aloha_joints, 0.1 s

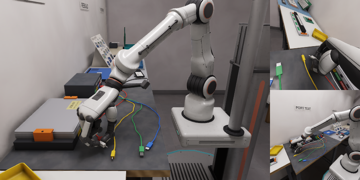R joints -34 8 114 -142 -23 151, 517 398 21, 0 12 -99, 72 69 9, 0, tips 24 54 154, 26 80 156, 9 62 91, -14 59 81, -31 59 73. Torso joints 314. Base. Camera 404 935 417, 0 -94 -35, -100 0 0
[-0.601, 0.133, 1.989, -2.483, -0.404, 2.642, 0.00, 0.024, 0.054, 0.154, 0.026, 0.080, 0.156, 0.009, 0.062, 0.091, -0.014, 0.059, 0.081, -0.031, 0.059, 0.073, 0.314, 0.000, 0.000, 0.000]

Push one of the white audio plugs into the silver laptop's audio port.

[-0.604, 0.036, 2.134, -2.405, -0.183, 2.642, 0.00, 0.026, 0.065, 0.148, 0.028, 0.070, 0.150, 0.009, 0.064, 0.089, -0.014, 0.061, 0.079, -0.031, 0.060, 0.072, 0.314, 0.000, 0.000, 0.000]
